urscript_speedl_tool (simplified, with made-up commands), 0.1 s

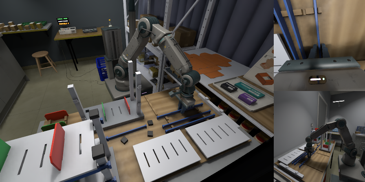R 256 565 511, 0 100 0, -34 0 94, 18. Base. Camera 1420, -1 63 78, 100 1 0

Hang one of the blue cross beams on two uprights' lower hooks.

speedl(in_tool([0.000, 0.000, 0.000, 0.00, 0.00, 0.00]), a=5)
rq_move(214)
set_base([0.000, 0.000, 0.00])
